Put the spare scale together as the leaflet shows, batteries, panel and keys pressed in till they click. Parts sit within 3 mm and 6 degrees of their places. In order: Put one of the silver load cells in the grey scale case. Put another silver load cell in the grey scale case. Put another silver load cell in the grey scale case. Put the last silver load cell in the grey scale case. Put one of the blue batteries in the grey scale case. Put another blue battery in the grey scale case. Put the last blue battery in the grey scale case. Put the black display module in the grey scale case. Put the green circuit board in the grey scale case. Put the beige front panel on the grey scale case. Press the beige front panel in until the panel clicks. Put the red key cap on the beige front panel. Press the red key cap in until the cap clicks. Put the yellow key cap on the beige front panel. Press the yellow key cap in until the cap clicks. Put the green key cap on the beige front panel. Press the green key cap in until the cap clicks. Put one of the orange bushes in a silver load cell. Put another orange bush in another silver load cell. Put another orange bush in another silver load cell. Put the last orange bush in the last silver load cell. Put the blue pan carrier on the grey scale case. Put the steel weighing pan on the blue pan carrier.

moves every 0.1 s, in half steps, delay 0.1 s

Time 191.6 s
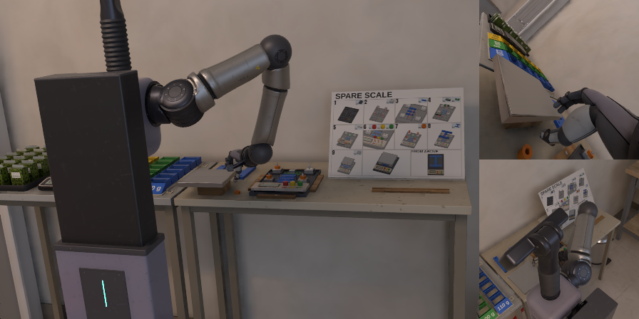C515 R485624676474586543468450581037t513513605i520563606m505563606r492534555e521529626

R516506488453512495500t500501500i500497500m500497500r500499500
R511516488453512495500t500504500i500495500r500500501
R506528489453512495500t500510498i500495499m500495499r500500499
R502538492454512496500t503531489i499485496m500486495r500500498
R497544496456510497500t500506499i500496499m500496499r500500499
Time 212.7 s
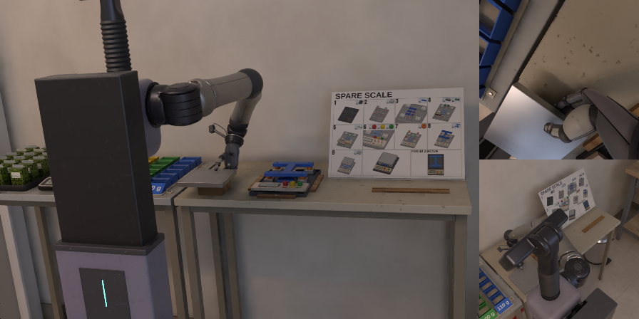C515 R472629698450531419517595526011t513522604i521548606m506543605r492533555e502553664

R496480495481500519500t507545471i494474486m498482485
R497476494477498522500t508545467i494472483m498482486r500500497
R497472494475498525500t509544467i495472483e489542508
R497468494475498525500i495476485m498483488r500500498e490542506
R498462495482498517500t508544466i495480488r500500498
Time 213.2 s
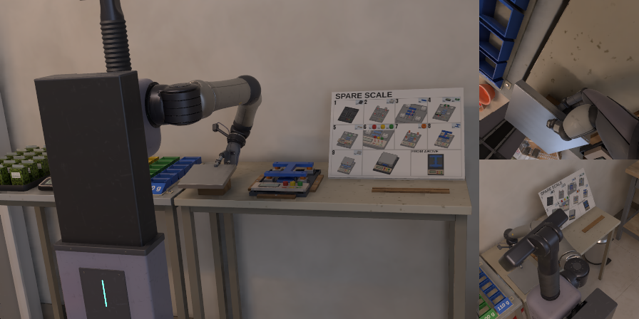C515 R471624697447512416503599512000t513529603i518538603m505538601r492534552e500558665

R500456496490500510500i495483490r500500498
R509450496497506505500
R521448495498514504500i495483489m498482487r500500498
R542460493499526502500
R563474493499538502500
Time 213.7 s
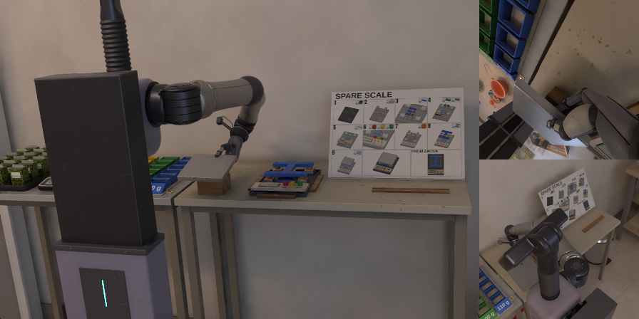C515 R473616696444503417497600506000t513529603i519538603m505539602r492534550e502559664

R576488489500546500500t508544465i495484490r500501498
R584494488500550500500
R584496488500552500500
R584498488500552500500
R582498487499554502500r500501500e547512434
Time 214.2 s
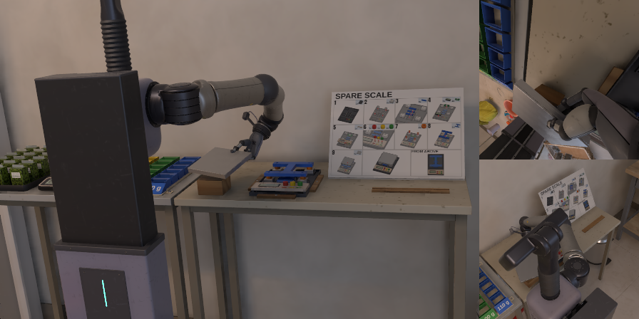C515 R488614695421503439499600507000t512529603i519538603m505539602r492535547e513557654

R585498486499552502500
R583498485499552502500
R583498485498552499500
R582496487500552500500e530512436
R582496487500552500500
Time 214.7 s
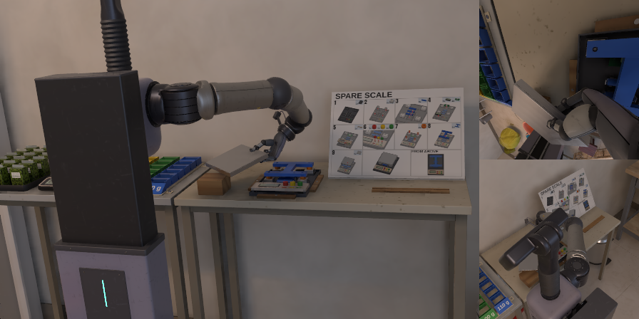C515 R504614694405503470501600507000t512529603i519538603m505539602r492535547e521559642

R583498485500552500500
R581498485500552500500e520512438
R580498486500552500500i495485490r500501499
R578498485500554500500
R580496486500554500500
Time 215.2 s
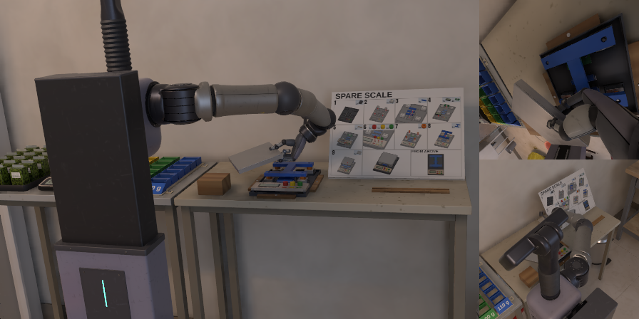C515 R520614693400503505503600506000t512529603i519538603m505539602r492536547e525561630

R578496485499554502500t508544465i495485491m498482486
R577496487500552500500e509510453
R575498488500552500500
R570502488500548500500
R560506489500542500500
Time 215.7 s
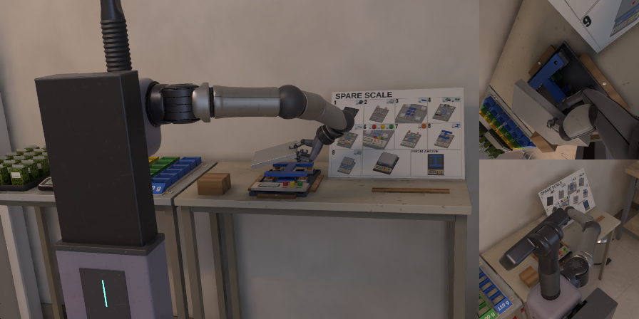C515 R536614692408503540505600504000t512529603i519538603m505539602r492536546e528562620

R540506492500528500500
R522502496500516500500
hold
Ri495486491m498481486
hold
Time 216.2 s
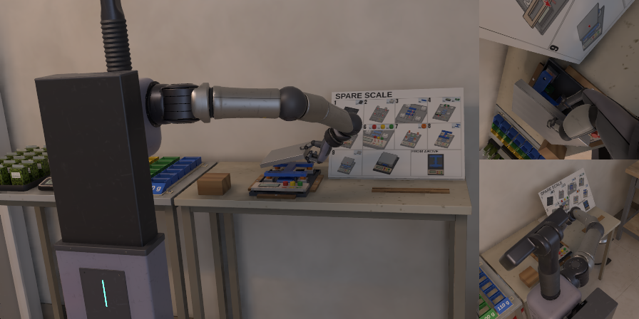C515 R543615691416503554506600503000t512529603i519538603m505539602r492536546e528562616

R496498498502500501500
hold
Ri496487492
R496500500
R495516504495498504500
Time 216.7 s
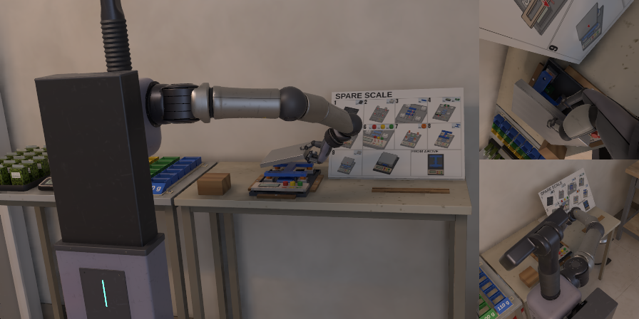C515 R543615691416503554506600504000t512529603i519539603m505539602r492536546e528563616

R494536506492496507500i496485492
R494546506491496509500e487542550
R496548503495498509500e484548542
R498538499e487544529
R499530497499500502500e490534522
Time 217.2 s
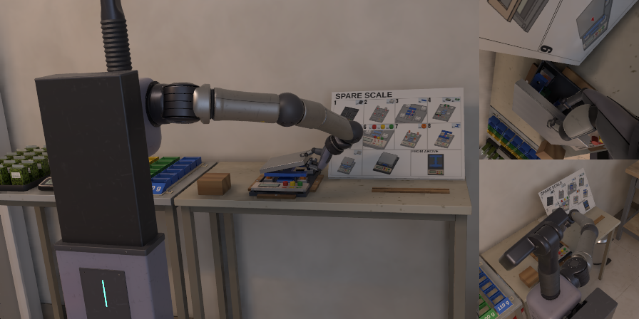C515 R543622692415501552501600500000t512529603i519539603m505539602r492536546e526567622

R501520498494500494500e494514508
R501514498491500488500e500502496
R501508498491500488500
hold
hold
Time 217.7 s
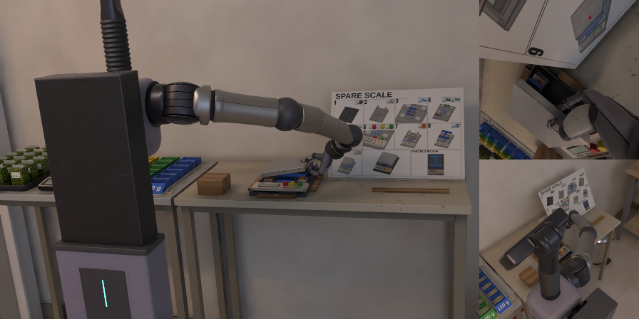C515 R543626692415506552505600496000t512529603i519539604m505539601r492536546e526571624

hold
hold
R501500498491500484500t505537476i497488493m499486490
R501500498482500470500t501515495i499496498m500495497
R501500498477498458500t500499500i500501500m500501500
R498502499474498452500t500498500i500501500m500502500
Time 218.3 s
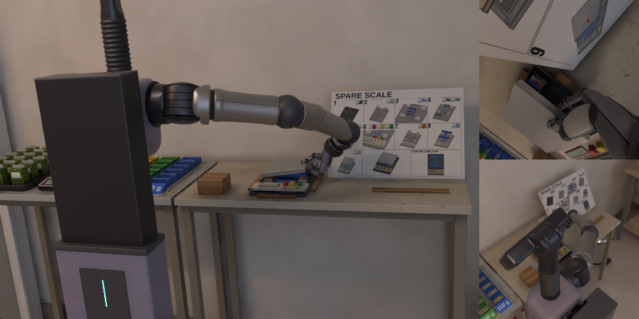C515 R544627691416517551513599490000t512528603i519542604m506539602r492536546e526569622

R499502502474498452500t500498499i500500499m499503500
R499500502474500452500t500498499i499501499m500504500
R499500502474500452500t500491500i500513499m500515502r500499504
R497500501475500454500t501489501i500519500m500518503r500497505
R497502501481500467500t501490501r500498506
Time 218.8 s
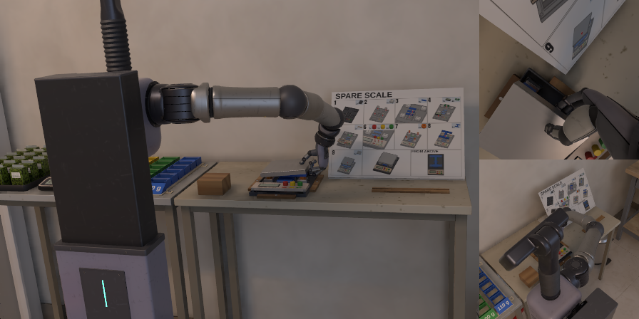C515 R544629691426551545543586474017t512520603i519551604m505548603r492536548e528561616

R499500502490500481500t501495501i500507501m500509502r500499505
R501500498t500502501r500500504
R506498494t500505500
R516498488i500499500
R526496482r500500501
